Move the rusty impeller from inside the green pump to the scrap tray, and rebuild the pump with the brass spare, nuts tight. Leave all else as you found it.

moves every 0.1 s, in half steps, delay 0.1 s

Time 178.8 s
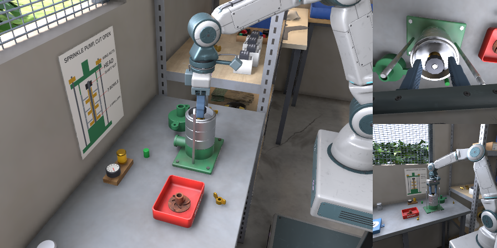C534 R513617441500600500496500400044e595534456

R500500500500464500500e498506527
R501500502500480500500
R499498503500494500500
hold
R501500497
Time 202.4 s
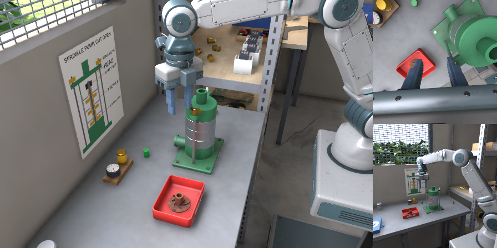C534 R499605425500600500578500563040e587538436

R550500493502482499500
R547498469502482499500
R530500450500480500500
R509500450499482498500
R483500461500482500500
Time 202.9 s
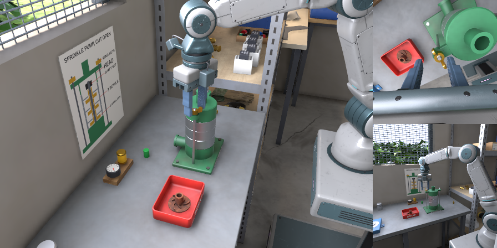C534 R508605420500600501566500575041e593535435

R465500474500482500500
R456500494500480500500
R455502519500480500500
R469502538498482501500
R490502544498482501500
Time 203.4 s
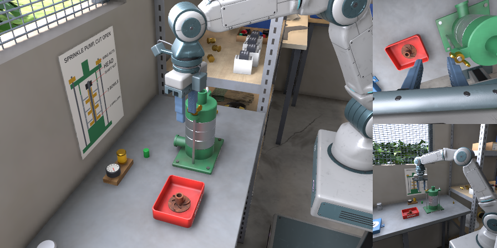C534 R500605418500600501553499585041e585539435

R517498539500482500500
R534498528501480502500
R549498510501480502500
R553498495500482500500
R533500496
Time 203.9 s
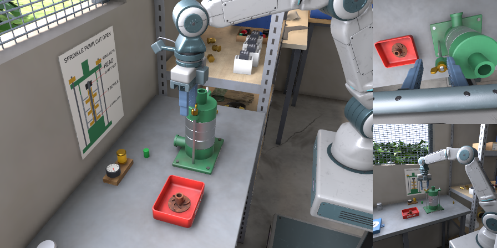C534 R506605425499600500538500592041e593534438

R503500512
R489502516
R494502509
hold
R500498500
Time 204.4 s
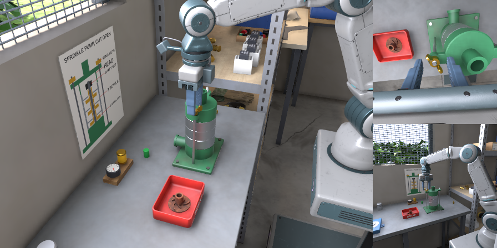C534 R507605426500600500536500593041e593534439

R500496500
R500478500
R502456503
R508436524500498500500
R513430548
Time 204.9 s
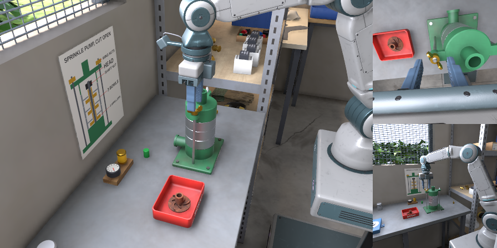C534 R508600426500600500536500593041e595534439

R522446578
R528472598500498500497
R532498608
R531516610
R530530606
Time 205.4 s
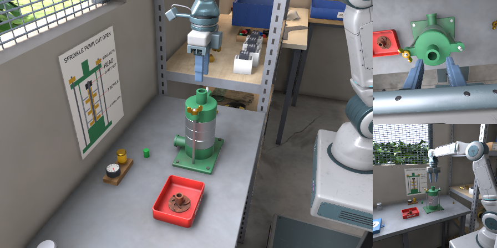C534 R514591448500600500534500594038e602530446

R529540604502498499500
R529548600
R527556596
R526562592
R524570588500498500500
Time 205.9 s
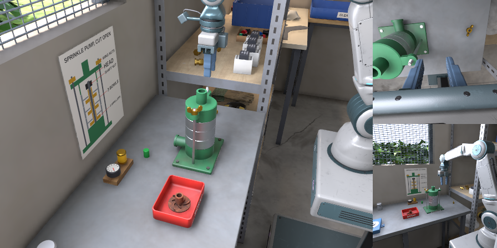C534 R521603474500600500533500594038e605530451

R523576582
R522582578
R519590568
R516596560501498502500
R512602546
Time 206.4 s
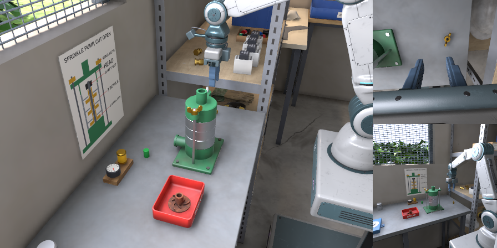C534 R527624493500600500532500595038e599533458

R511600533e461522520
R506582517
R503556508
R499526503
hold
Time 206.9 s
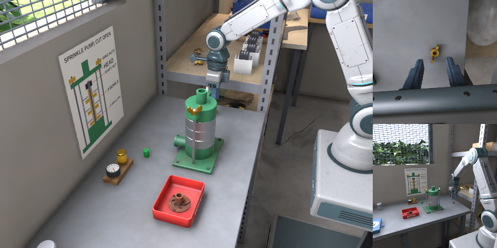C534 R529644499500600500532500595038e592537462

R499500498
hold
R500502500
R500512500500502500500
R497524499500504500500
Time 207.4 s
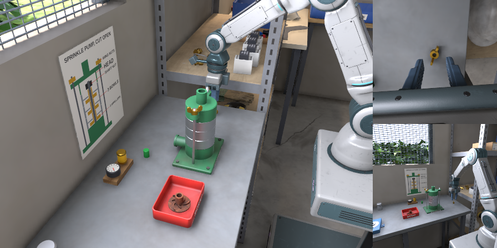C534 R529645499500600500532500595038e592537462

R497538499
R497542499
R500538500
R500526500
R500514500
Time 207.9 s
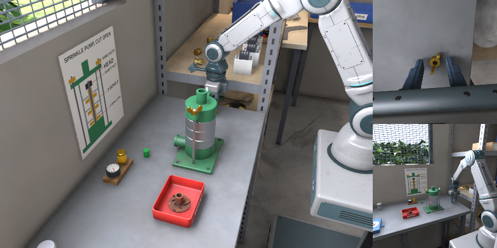C534 R528653499500600500533500594038e587540464

hold
hold
R502500499500500500463
hold
R500500500
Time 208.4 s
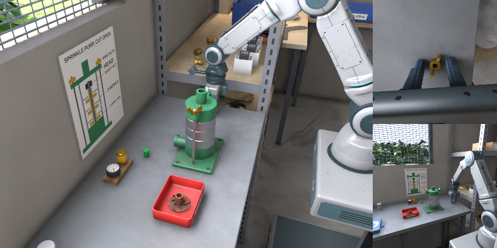C534 R528655499500600500533500594016e587540464

hold
hold
hold
R500476500
R500450496
R497418483
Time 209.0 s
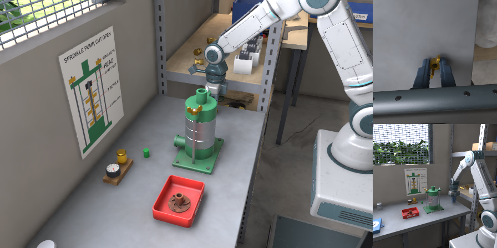C534 R528650499500600500533500594016e589539463

R493402469
R489394455
R487396445
R485400438
R485402434
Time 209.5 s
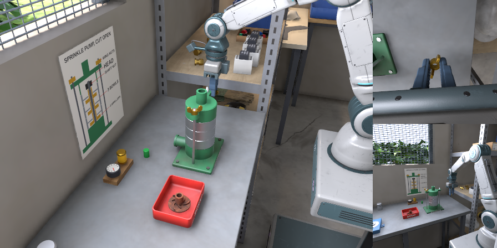C534 R525625487499600501533500594016e600532455

R485404430499498498500
R483408428
R481412424
R481416420
R481426420
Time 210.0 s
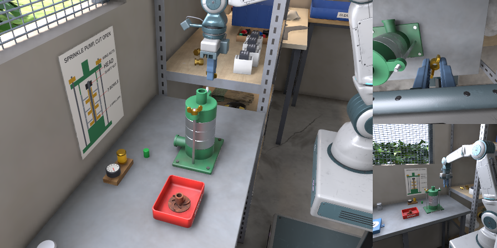C534 R521601469500600501533499595016e605529449

R483442423
R486474443
R491500463
R495510484
hold
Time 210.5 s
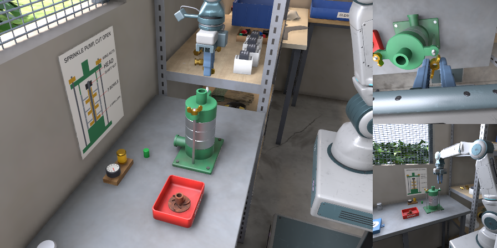C534 R518595456500600501532499595016e605529446

hold
hold
R500520500
R500540500
R500548500
R501542502
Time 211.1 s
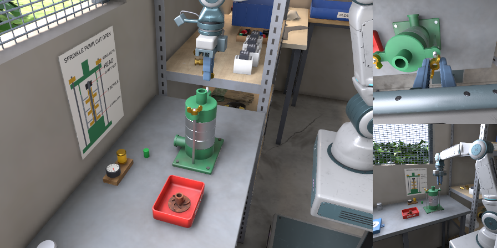C534 R518600456500600500532500595016e604530446

R501536502
R500532500
R500518500
R500508500
hold
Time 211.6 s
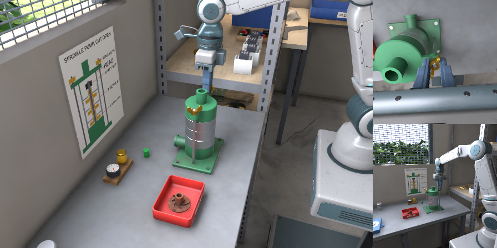C534 R518607456500600500532500595016e603530446

hold
R500502500500544500500
R500502500500590500500
R500502500500614500500
R500502500500616500500
R500502500500618500500
